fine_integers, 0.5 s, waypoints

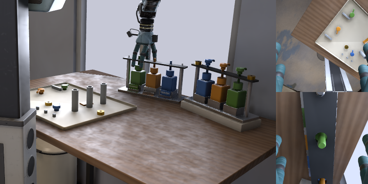R 569 -368 139, 0 0 -100, 92 -40 0, 112, tips 19 -65 131, 19 65 131, -19 65 131, -19 -65 131. L 471 145 453, 0 0 -100, 0 -100 0, 112, tips 19 66 131, 19 -66 131, -19 -66 131, -19 66 131. Base. Camera -1075 -463 478, 96 7 -28, 9 -99 6
56875,-36778,13948,26256,17184,-31,11170,1858,-6516,13124,1857,6533,13140,-1857,6537,13133,-1857,-6535,13139,47093,14455,45268,-31413,-7,15,11170,1855,6610,13105,1857,-6607,13105,-1857,-6607,13105,-1857,6614,13101,0,0,0

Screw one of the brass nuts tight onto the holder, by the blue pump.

49798,-33898,18724,30241,9572,43,6902,1858,-4092,13121,1857,4263,13142,-1857,4329,13157,-1857,-4261,13142,47227,14436,45209,-31416,-8,49,11170,1855,6610,13105,1857,-6607,13105,-1857,-6607,13105,-1857,6614,13101,-15,2,3
